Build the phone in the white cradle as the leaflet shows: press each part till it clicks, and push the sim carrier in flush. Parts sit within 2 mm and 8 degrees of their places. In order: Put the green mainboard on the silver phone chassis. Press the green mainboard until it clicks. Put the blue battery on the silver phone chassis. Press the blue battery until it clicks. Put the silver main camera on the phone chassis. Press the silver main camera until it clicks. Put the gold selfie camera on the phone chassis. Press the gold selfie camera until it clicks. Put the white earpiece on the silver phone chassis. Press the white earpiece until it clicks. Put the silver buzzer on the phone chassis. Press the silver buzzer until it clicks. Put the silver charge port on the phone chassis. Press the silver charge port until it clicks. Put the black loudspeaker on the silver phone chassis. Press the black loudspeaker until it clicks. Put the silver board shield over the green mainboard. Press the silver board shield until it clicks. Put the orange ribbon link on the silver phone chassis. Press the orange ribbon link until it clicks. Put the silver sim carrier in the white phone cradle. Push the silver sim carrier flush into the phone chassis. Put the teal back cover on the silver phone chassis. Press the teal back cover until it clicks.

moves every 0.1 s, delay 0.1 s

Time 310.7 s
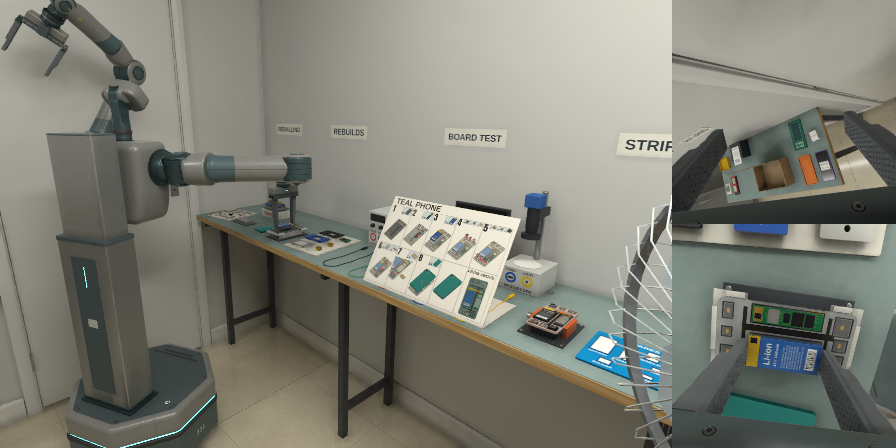C515 R444619690500600500426500433077e466545608 L215453648433574505569559542128e281456707

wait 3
R498498500
hold
hold
R498498500
hold
hold
R499502500
R499505500
R499508500
R498507499
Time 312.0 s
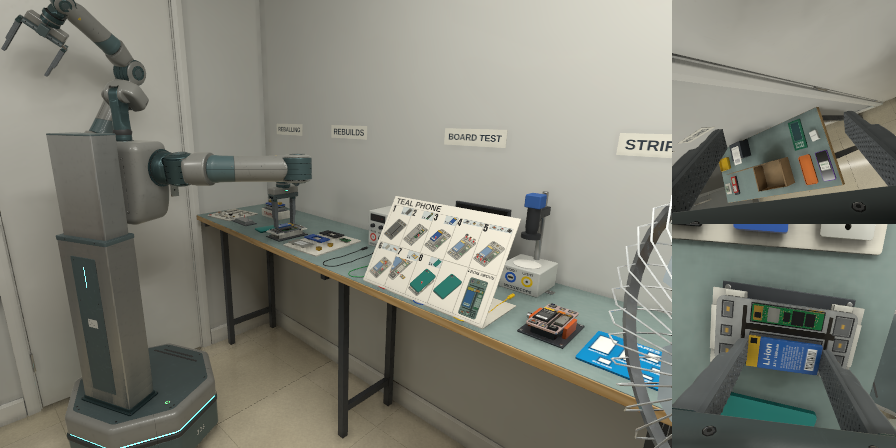C515 R443621690500600500426500433077e467545609 L215453648433574505569559542128e281456707

R498505499
hold
hold
R499500499500500500507
hold
hold
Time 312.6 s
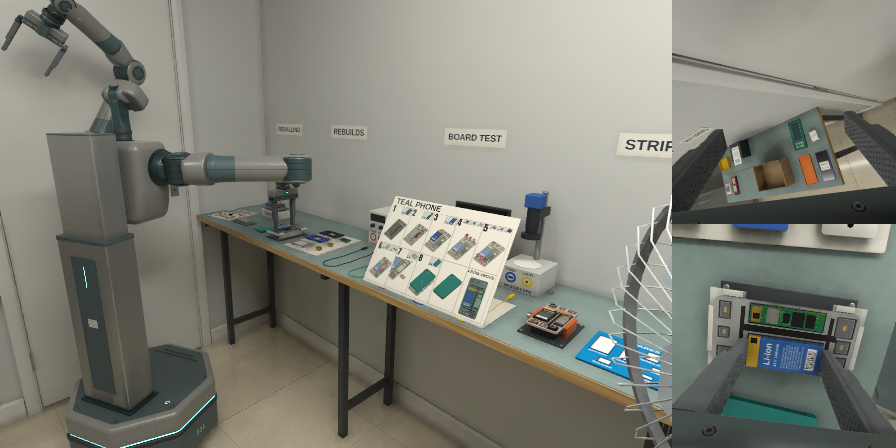C515 R443622690500600500426500433084e467545609 L215454648433575505569559542128e281456707

hold
hold
R499494499e499495500
R499491499
R498490500
hold
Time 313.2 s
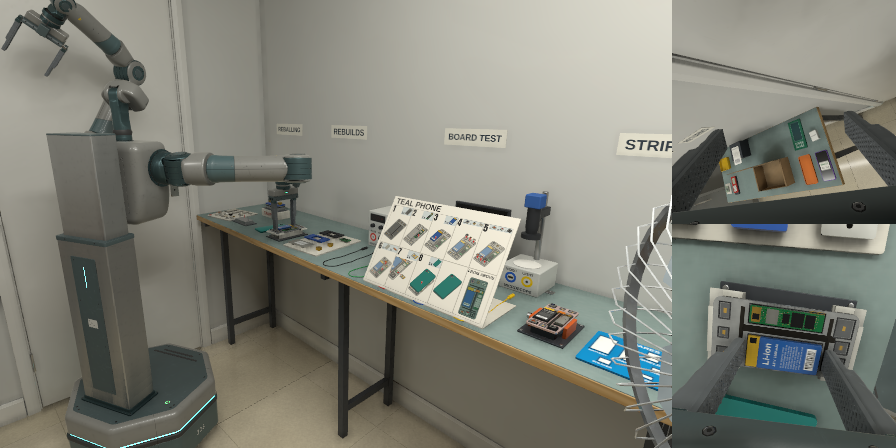C515 R443621690500600500426500433084e466544609 L215453648433574505569559542128e281456707

R499496500
hold
R499499500500500500460
R499499500500500500460
R499499500500500500460
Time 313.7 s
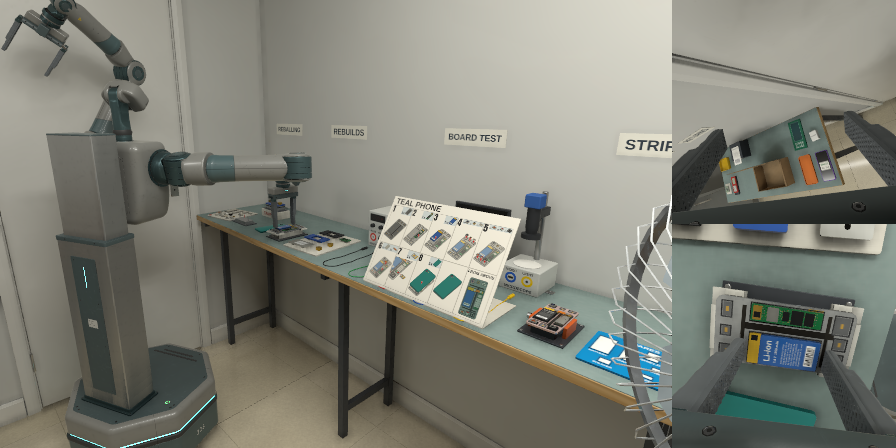C515 R443620690500600500426500433057e466544609 L215453648433574505569559542128e281456707

R499498499500500500460
R499498499500500500461
hold
R499499499
R499502500
R499506500
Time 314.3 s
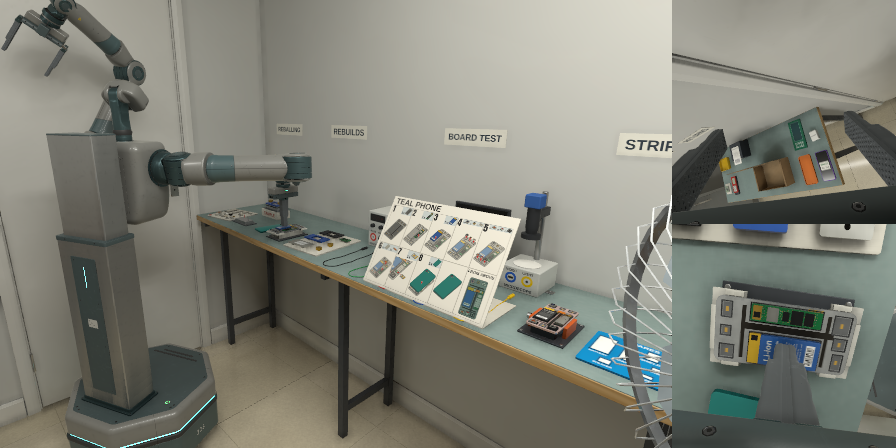C515 R443620690500600500426500433000e466544609 L215453648433574505569559542128e281456707

R499511500
R499514499
R499512499
R499512499
hold
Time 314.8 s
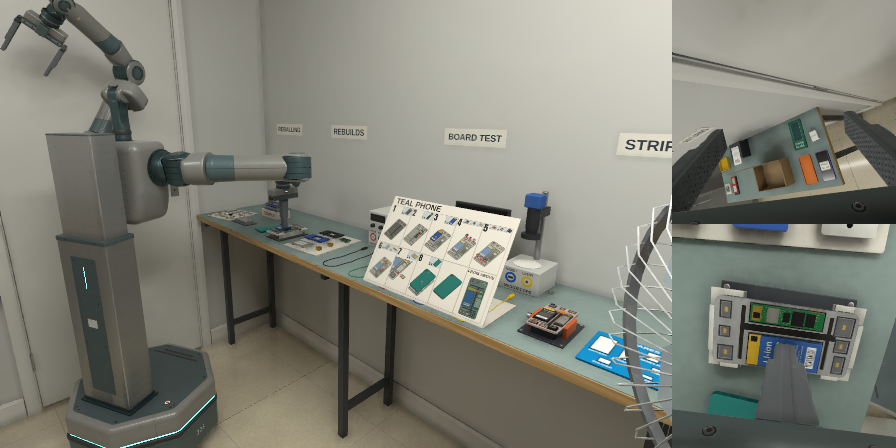C515 R443621690501600500426501433000e467544609 L214454648434575505569559543128e281456707

hold
hold
hold
R499500499
R497489500500499500526
R488479508500494500500
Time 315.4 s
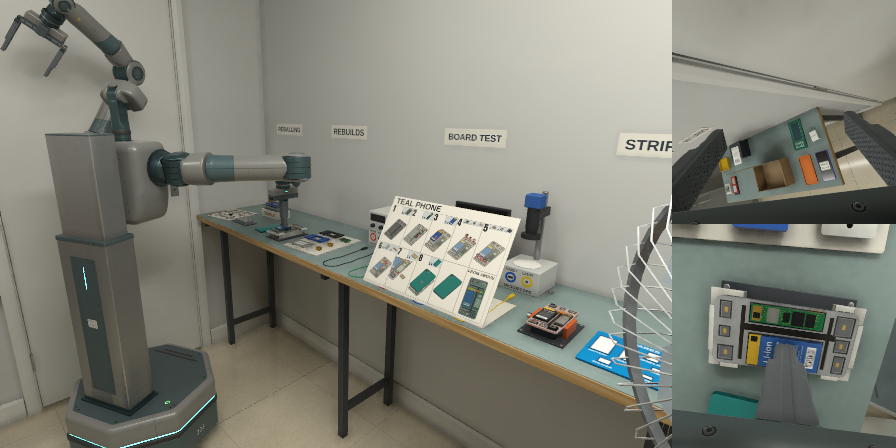C515 R443621690500600500426500433007e467544609 L215454648433575505569559542128e281456707

R477471517500489500500
R463467528500484500500
R454469535500481500500e499480553
R448476541500480500500
R446483544500480500500
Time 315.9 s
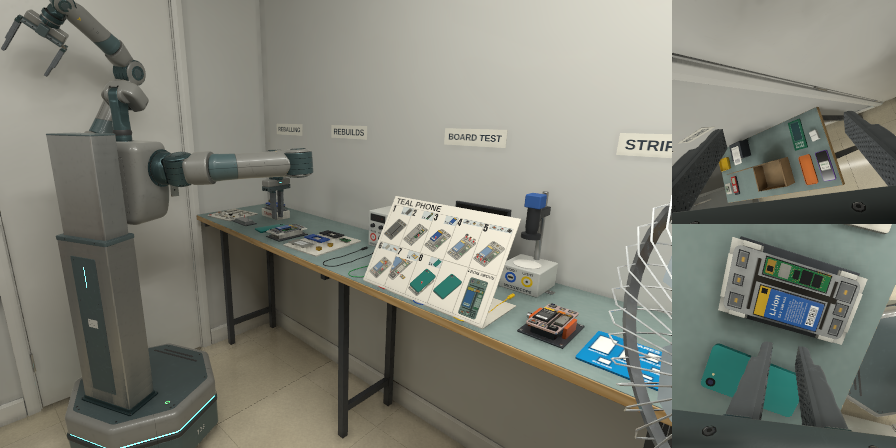C515 R431610701500600500440500420026e467539624 L215454648434575505569559542128e281456707

R444489545500481500500
R443492545500481500500
R442494546501480500500
R442495546501480500500e478489570
R442497546500480501500e473491571
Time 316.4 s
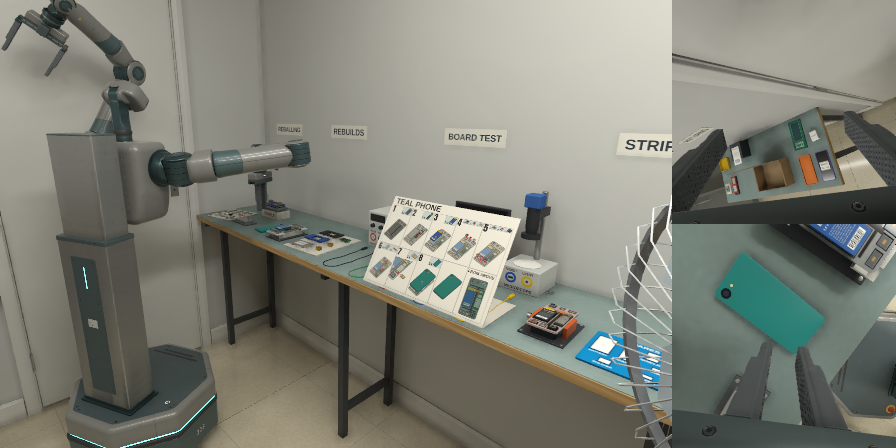C515 R410607718501600500463500407026e461534652 L215453648433574505569559542128e281456707

R443499546500480501500e470491568
R443500546500481500500
R443502546501481500500
R442502546501481500500
R442504546501480500500 L498500499
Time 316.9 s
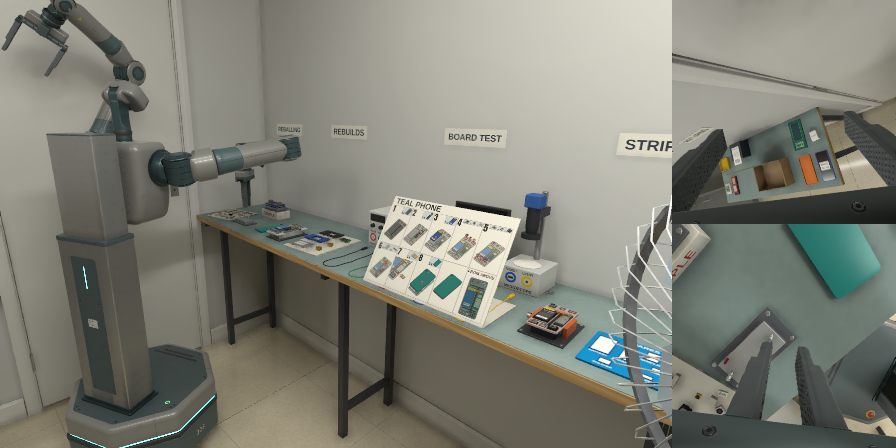C515 R388608737500600499488500401026e448532678 L215453648433574505569559542128e281456707

R442506546501480500500
R444509545501480500500
R447518543501480500500e454511549
R451528539501481501500
R460535531501481501500
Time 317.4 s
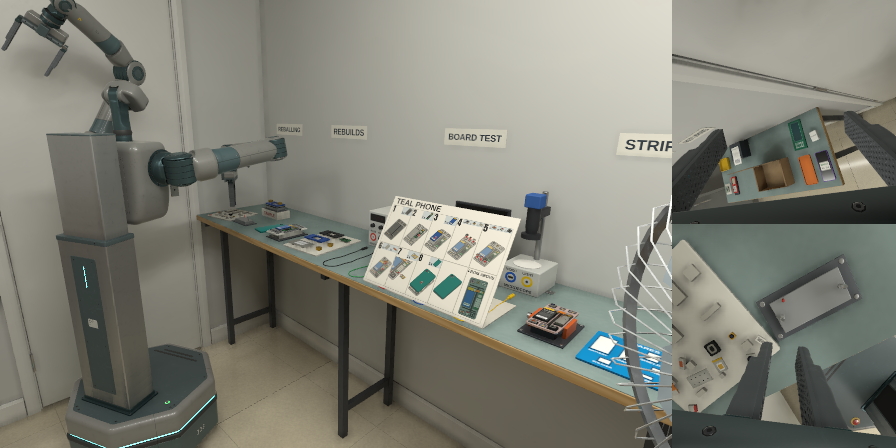C515 R367613754501600500515499401026e430535699 L215453649434575505569559542128e281456707

R469535524501481500500
R482530514501480500500
R490522507501481500500
R496513502501486500500
hold
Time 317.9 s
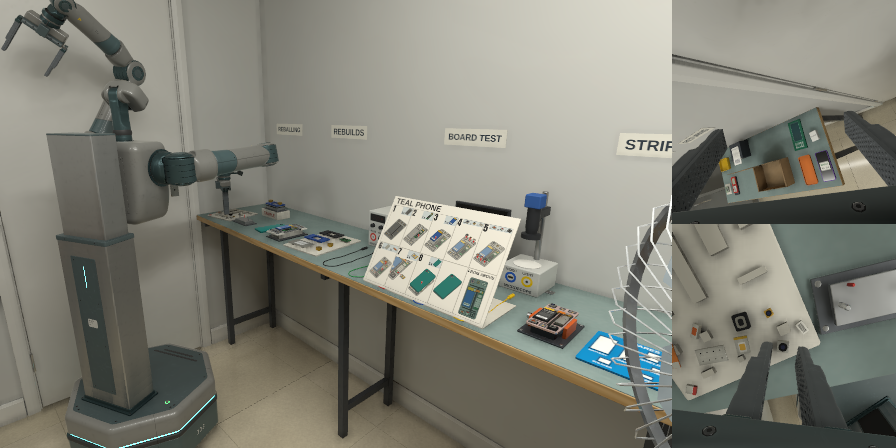C515 R359624760500600500539500408026e423542706 L215454649434575505569559542128e281456707

hold
R500500499500499500500
hold
hold
R500506500500498500500
R500512500500496500500
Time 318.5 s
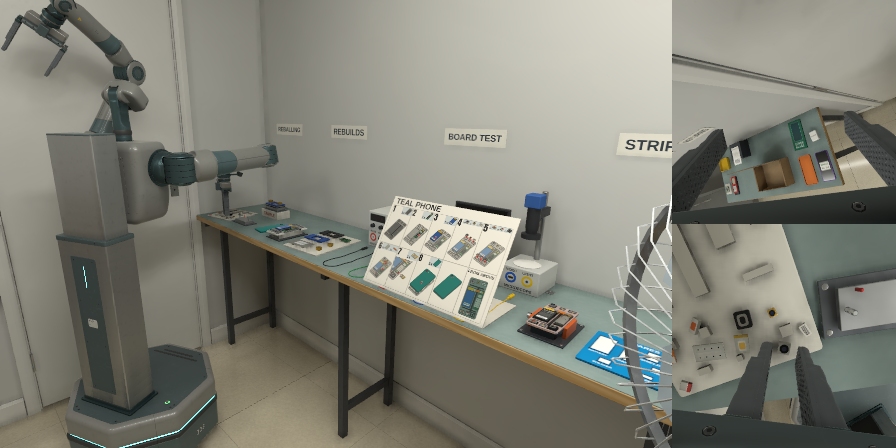C515 R359625760500600500542500409026e423543706 L215454649434575505569559542128e281456707

R500514500
R500511500
hold
R500503499
hold
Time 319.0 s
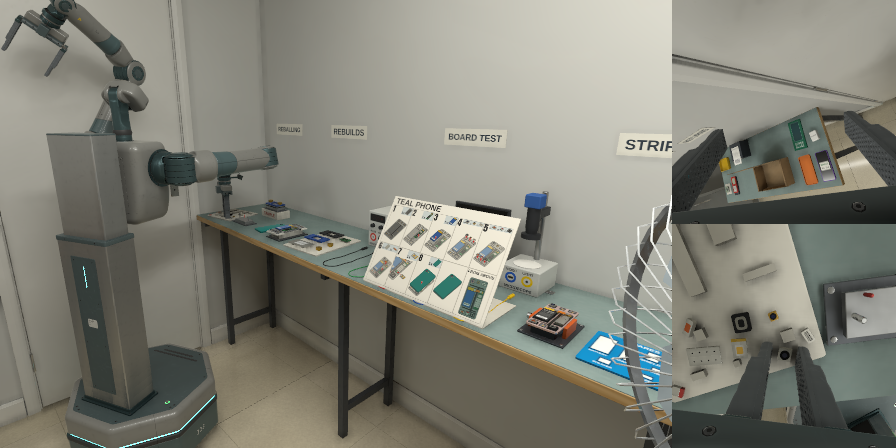C515 R359629761500600500545500411026e422546706 L215454649434575505569559542128e281456707

R500500499500500500497
hold
R499499499500500500497
hold
R499499499500500500497
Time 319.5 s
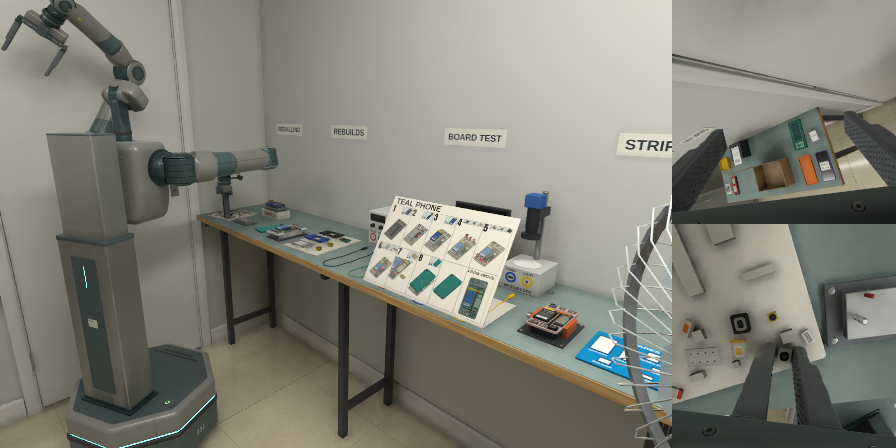C515 R360629761500600500545500411020e422546706 L215454649434575505569559542128e281456707

hold
R500499499500500500497
hold
R500499499500500500497
hold
R499499499500500500497
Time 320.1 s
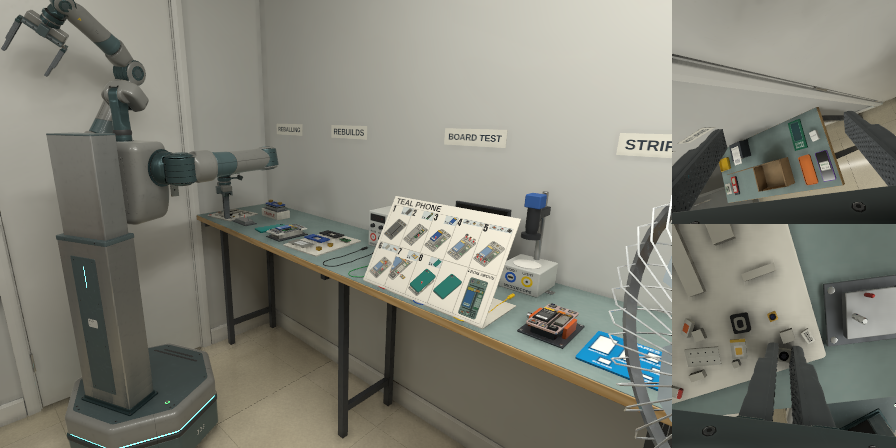C515 R359629761500600500545500411013e422546706 L215454649434575505569559542128e281456707

R499499499500500500497
R499499499500500500497
hold
R500499499500500500497
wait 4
R500500499
hold
hold
R500491499
R501481498500501500500
R507468495501506500500
R515460489501512500500
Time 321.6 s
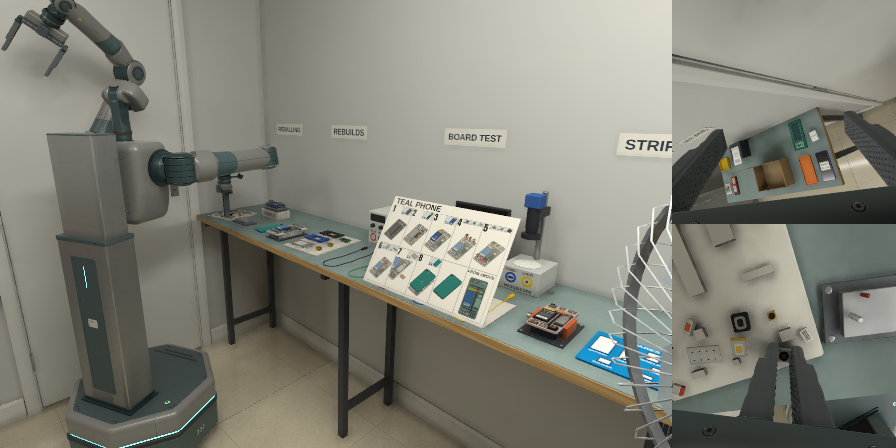C515 R360625760500600500544500410013e423543705 L215454649434575505569559542128e281456707

R527454482500517500500
R538454475500519500500e533472469
R548463469500520500500e539476461
R555474465500520500500e543482454
R560485462499520500500
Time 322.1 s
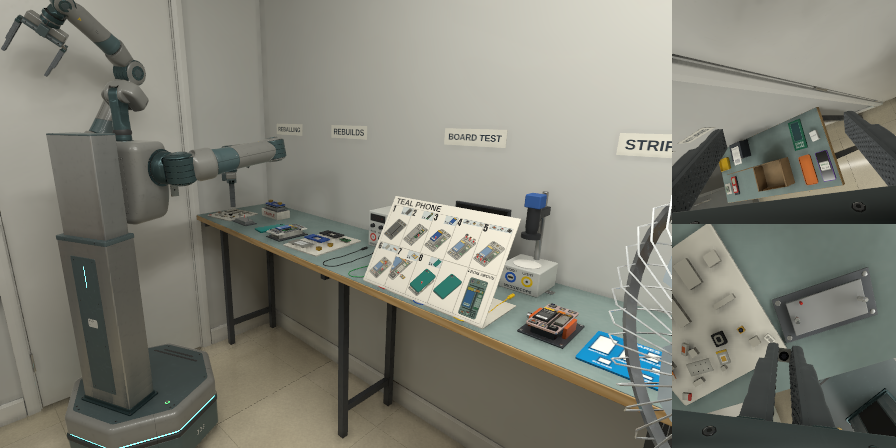C515 R375610751500600501521501402013e436534693 L215454648434575505569559542128e281456707

R562490461499520500500
R562493460499520500500
R562495460499520500500
R562496459499520500500
R563497459499520499500e532501439
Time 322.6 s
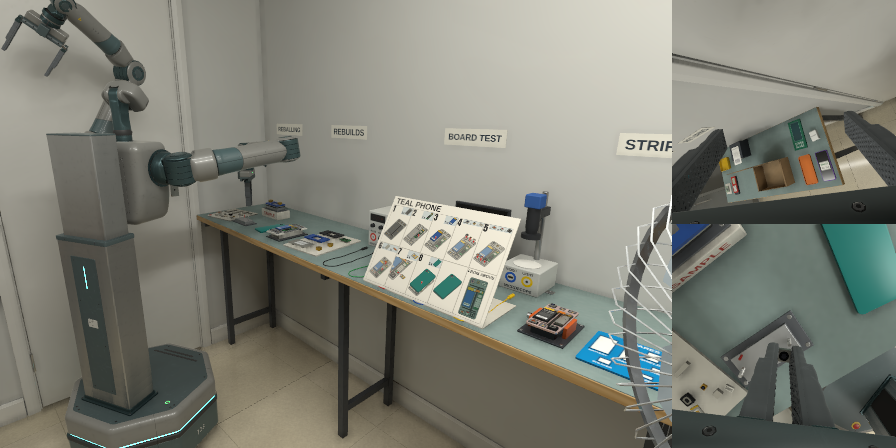C515 R399607736499600500494500400013e453533671 L215453648433575505569559542128e281456707

R563499460500520499500
R562500460500520499500
R562502460500520500500
R562503460499520500500
R562505460499521500500
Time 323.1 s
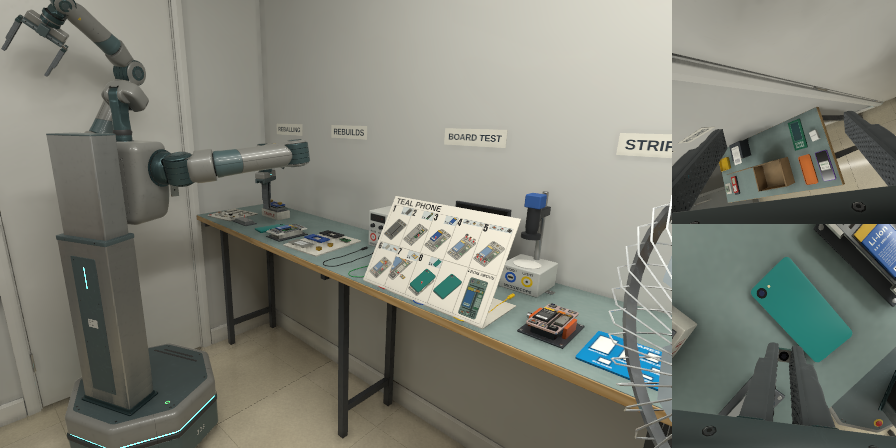C515 R424608721500600501468500405013e463536646 L215453648433574505569559542128e281456707

R561506460499521499500e512510442
R560511461500520499500e509510444
R558517463500520499500e506510449
R551520467500520499500
R542520473500520500500
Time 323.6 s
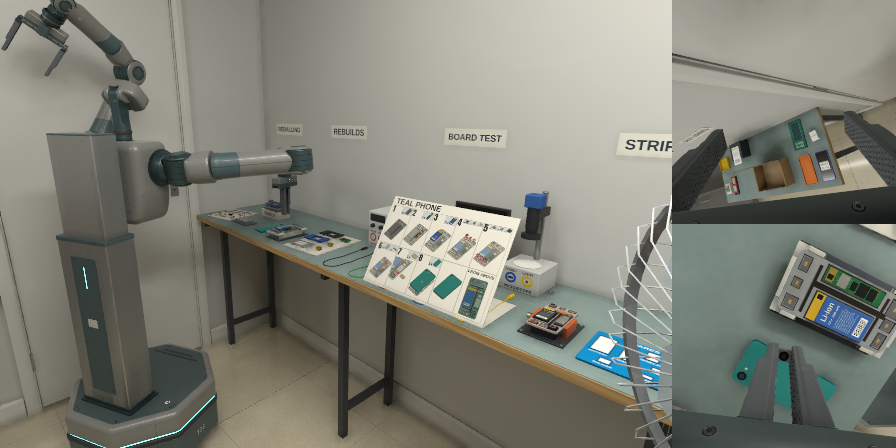C515 R445612708500600500446500416013e466539628 L215454648433575505569559542128e281456707

R527518482500520499500
R514516490500519499500
R504511496500514499500
hold
hold
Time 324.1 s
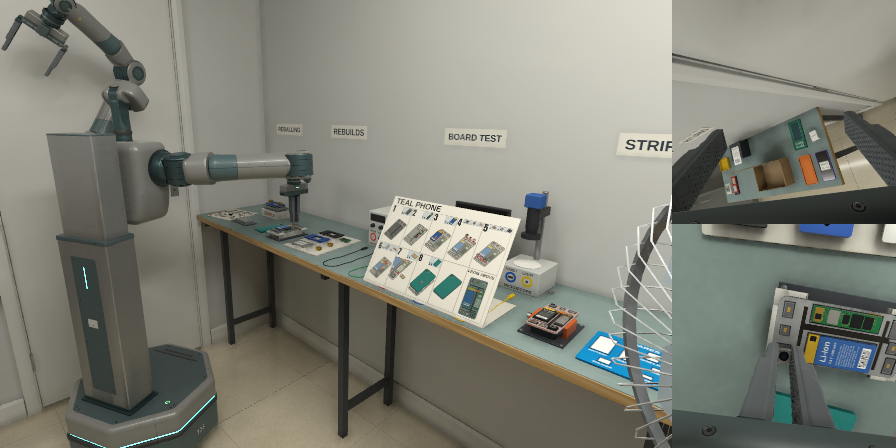C515 R454619702500600500427500432013e467543619 L215453648433575505569559542128e281456707

R499499499500501500500
R499499499
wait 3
R498498500
R498498501
hold
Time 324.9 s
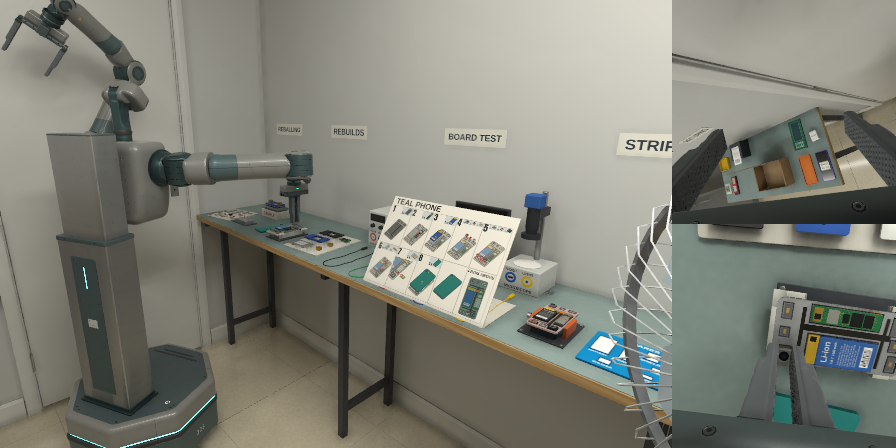C515 R454619702500600500426500433013e467543619 L215453648433574505569559542128e281456707

hold
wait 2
R499502499
R499505500
R499507500
R499507500
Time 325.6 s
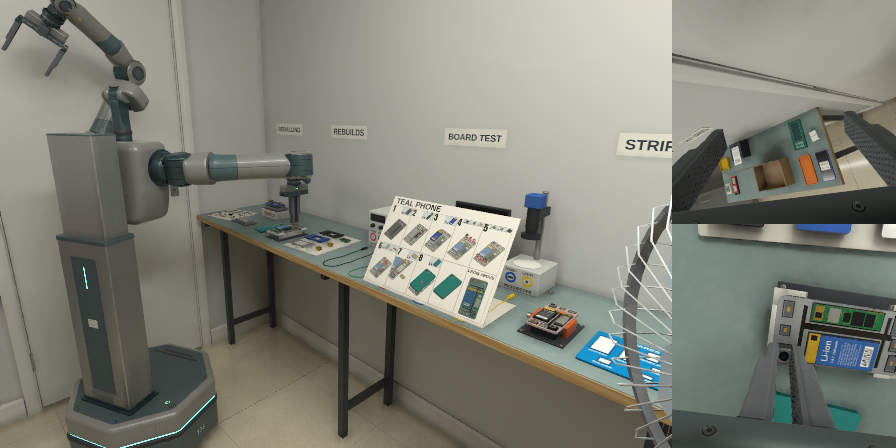C515 R454620703500600500426500433013e467543619 L215453648433574505569559542128e281456707

hold
R499502499
hold
hold
hold
R499500499500500500506
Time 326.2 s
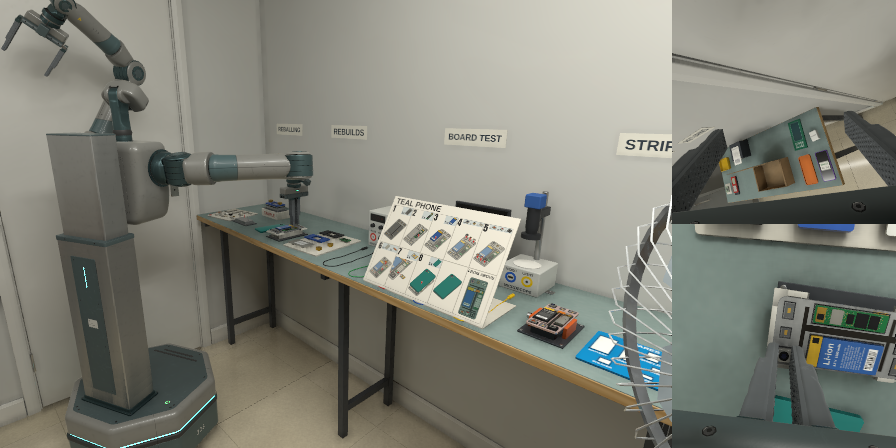C515 R454622703500600500426500433013e467544619 L215453648433575505569559542128e281456707

hold
hold
hold
R498495500
R498491500
R499489500
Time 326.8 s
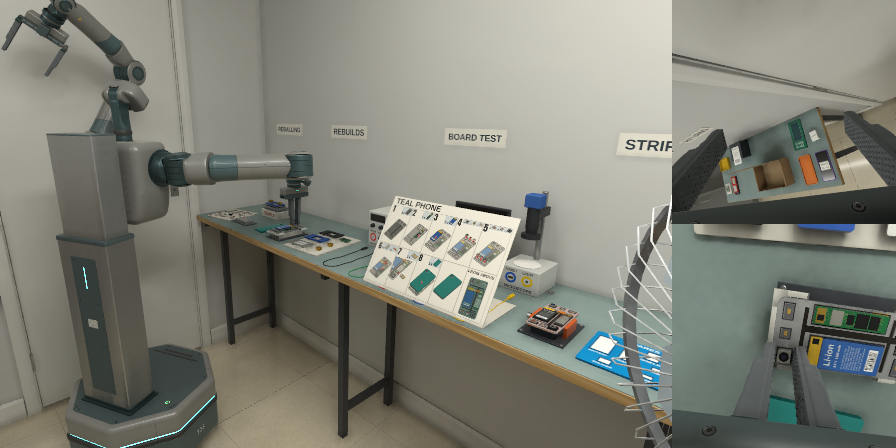C515 R454622702500600500426500433019e467544619 L215453648433574505569559542128e281456707

R499491500
hold
hold
R499498499
R499498499500500500481
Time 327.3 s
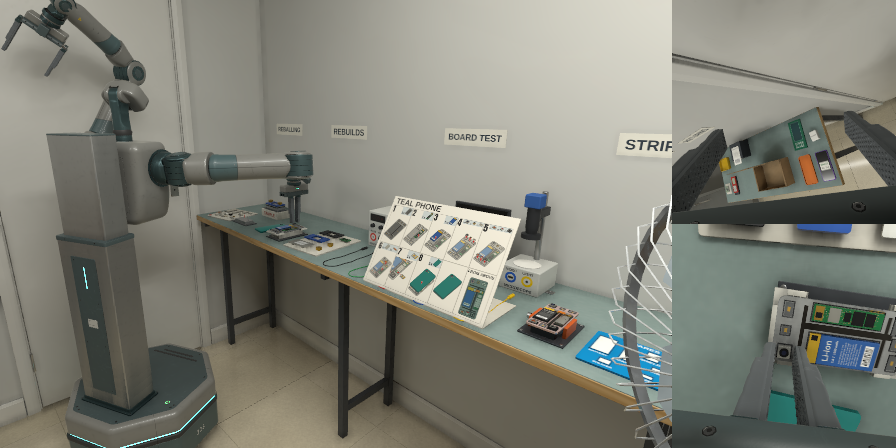C515 R454619703500600500426500433019e467543619 L215453648433574505569559542128e281456707

hold
hold
hold
R499501500
R499504500
R499508500
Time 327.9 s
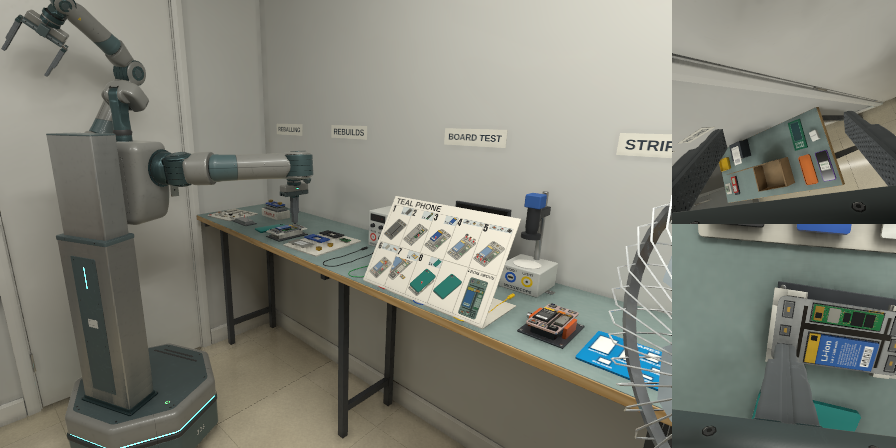C515 R454619703500600500426500433000e467543619 L215453648433574505569559542128e281456707

R499511499
R499510499
hold
hold
hold
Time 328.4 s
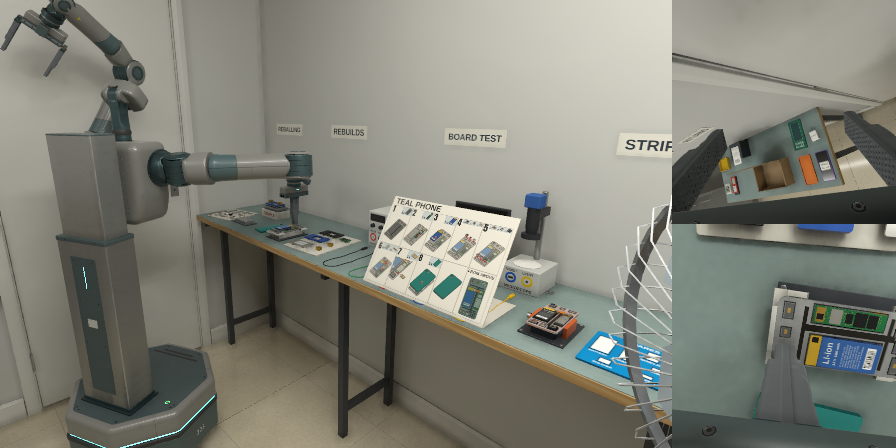C515 R454621703500600501426501433000e467544619 L215454648434575505569559543128e281456707

R499498499
R497488501500501500516
R488479508500506500500
R475471517500512500500e499487520
R461468526500517500500e497482536
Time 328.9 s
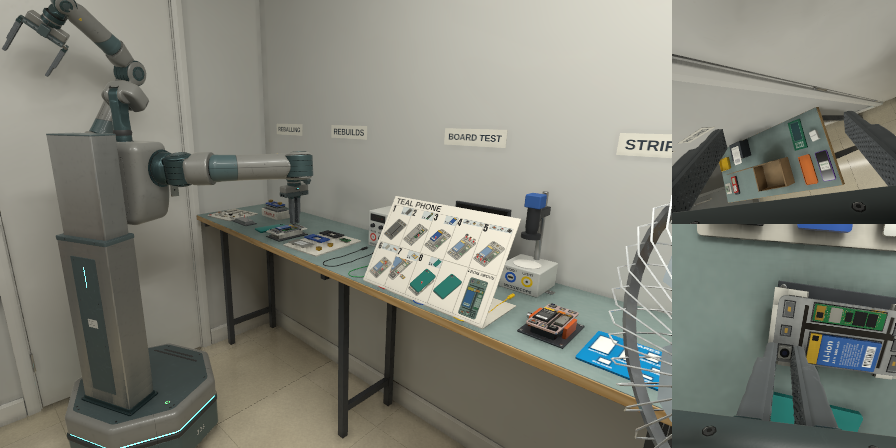C515 R453618704500600500424500435016e467542621 L216453649433574505569559542128e281456707

R452470533500519500500
R447477538500520500500
R444483541500520500500
R442489543500520500500
R441492543500520500500
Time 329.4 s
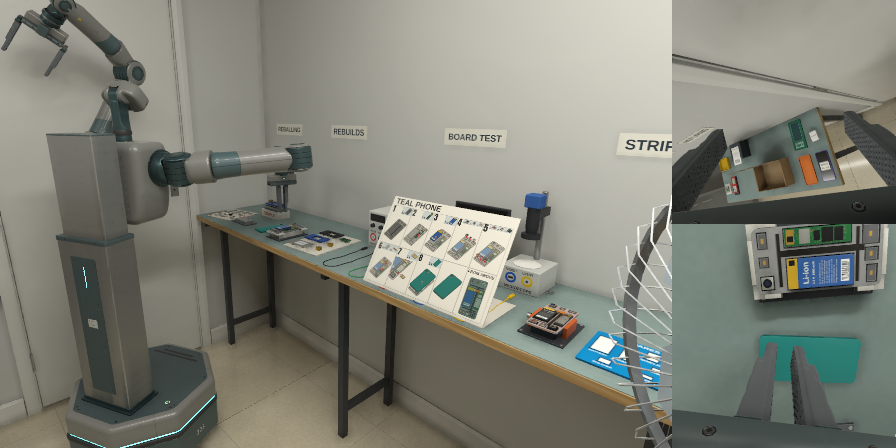C515 R437609716500600500411500454016e465537636 L215454649434575505569559542128e281456707

R440494543500520500500e480490565
R439496543500520500500e477490564
R439497544500520500500e473489564
R440499544501520500500
R441500544501520500500
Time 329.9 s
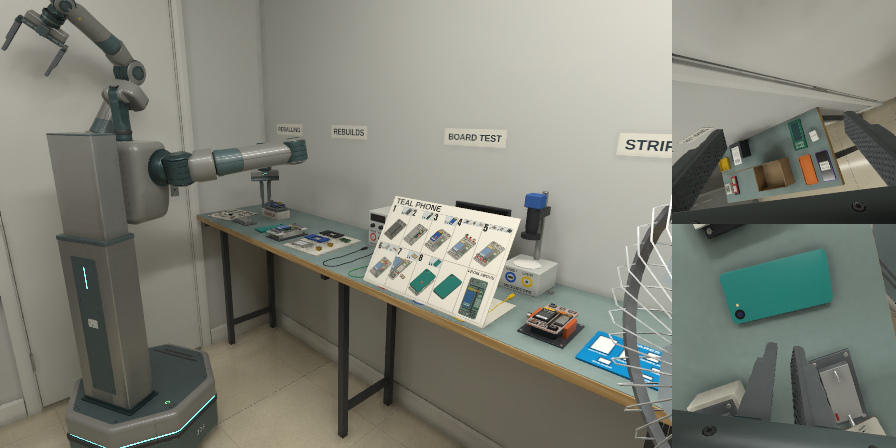C515 R412607734500600499402500482016e455532666 L215453648433575505569559542128e281456707

R440501543501520500500
R440502543501520500500
R440504543500520500500
R440506543500520500500e454501556
R441509543500520500500e452503553
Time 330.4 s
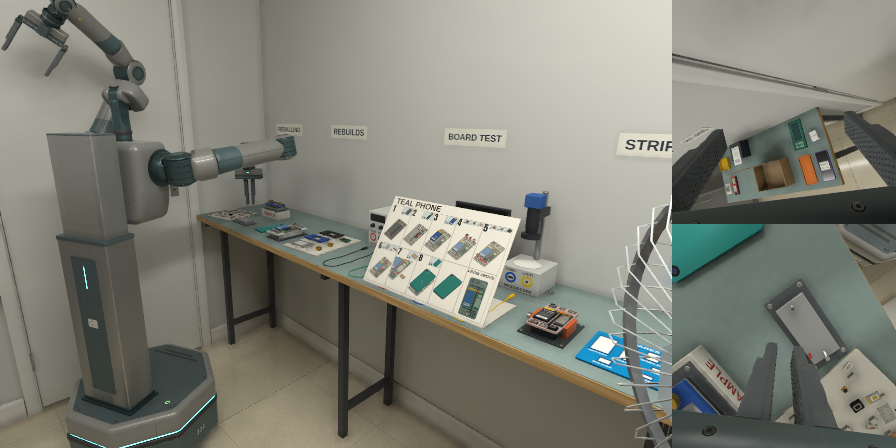C515 R389608752500600499400500508016e440532688 L215453648433575505569559542128e281456707

R445518541501520500500e453508548
R449528537501520500500e455515543
R459535530501520500500
R468536522501520500500
R481530514501520500500
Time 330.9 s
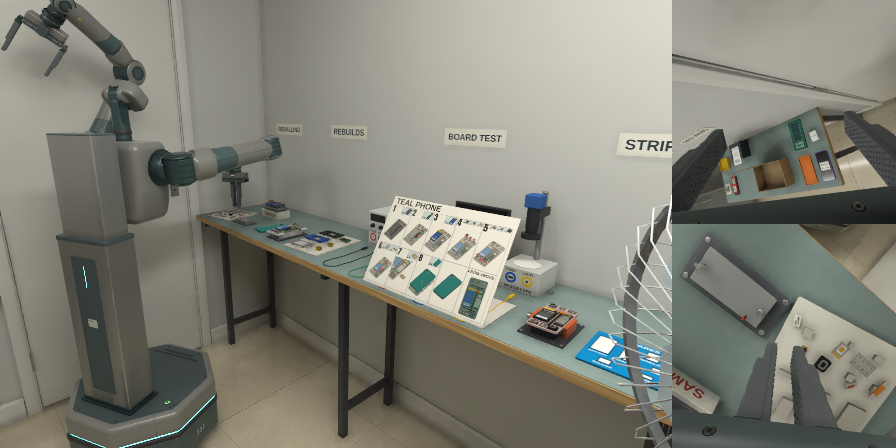C515 R370617766500600499406501535016e424536705 L215454649434575505569559542128e281455707

R490523506501519500500
R496513502
R499506500501508500500
hold
hold
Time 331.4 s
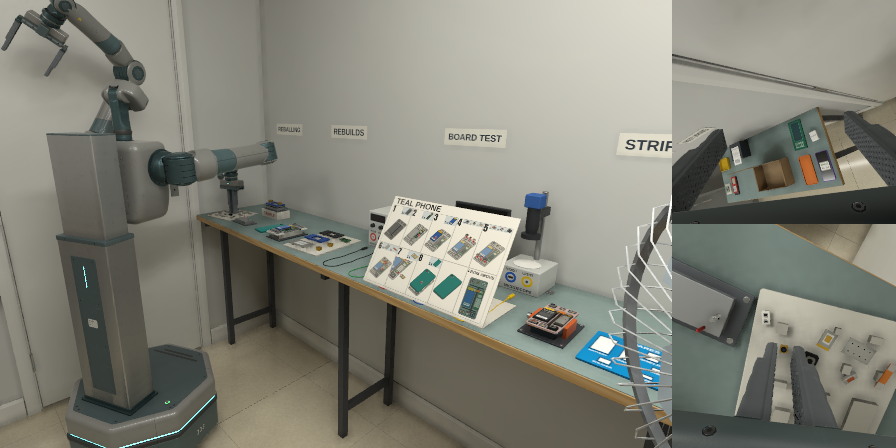C515 R366625769500600500415500553016e421540707 L215454648434575505569559542128e281455707

hold
hold
hold
hold
R500499498
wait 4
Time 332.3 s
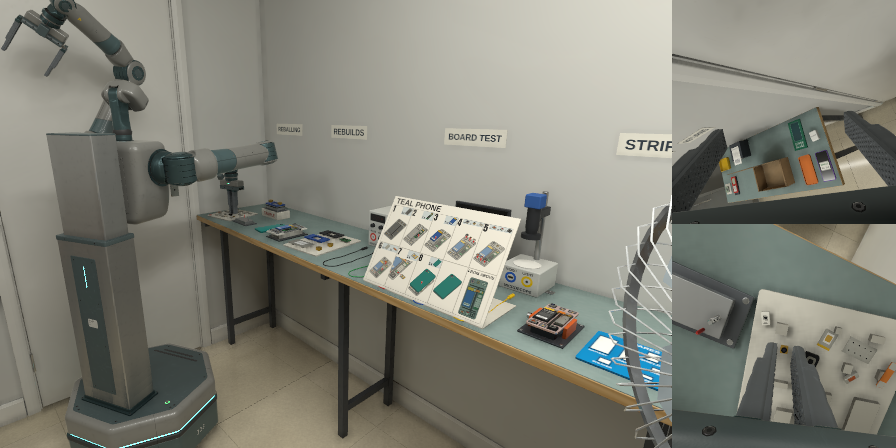C515 R366625769500600500415500553016e421540706 L215454649434575505569559542128e281455707

R500506498
R500512497500501500500
R500514497
R499511498
hold
hold
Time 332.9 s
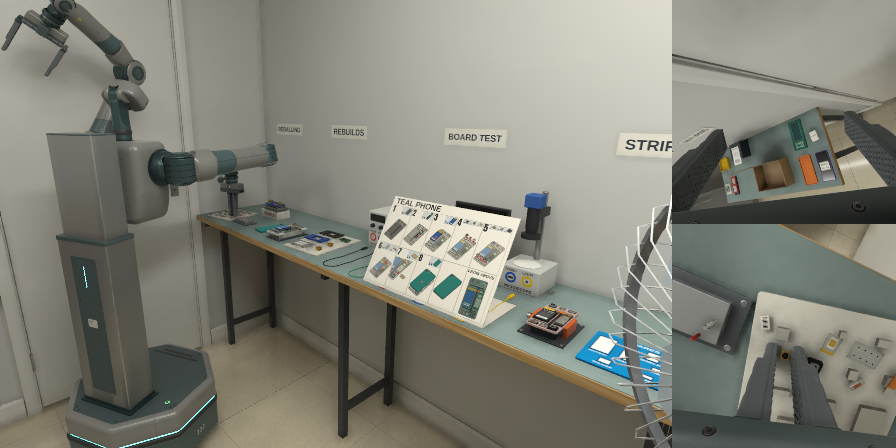C515 R366629768500600500416500554016e422542707 L215454649434575505569559542128e281455707

hold
R500500499500500500497
hold
R500499499500500500497
hold
